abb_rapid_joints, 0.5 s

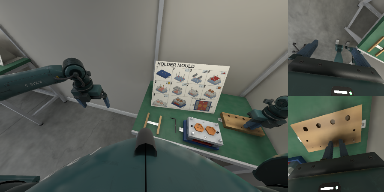R joints 21 85 -44 81 88 -66 10, 349 -585 42, 0 -1 -100, -27 -96 1, 20. L joints 80 60 -85 117 -96 89 -123, 400 248 161, 0 0 -100, 0 -100 0, 110. Torso joints 428. Base. Camera 108 1 555, 67 1 -74, 1 -100 0
T_ROB_R: MoveAbsJ [21.0,85.0,-44.2,81.2,88.4,-66.5,10.0], vmax, fine, tool0;
T_ROB_R: g_MoveTo 19.7;
T_ROB_L: MoveAbsJ [79.9,60.1,-84.7,117.2,-96.1,89.2,-123.1], vmax, fine, tool0;
T_ROB_L: g_MoveTo 110.0;
Set_torso [428.4];
Set_base [0.0,0.0,0.0];

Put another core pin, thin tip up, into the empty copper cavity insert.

T_ROB_R: MoveAbsJ [21.1,85.0,-44.2,81.3,88.3,-66.5,10.1], vmax, fine, tool0;
T_ROB_R: g_MoveTo 0.0;
Set_base [0.0,0.1,0.0];
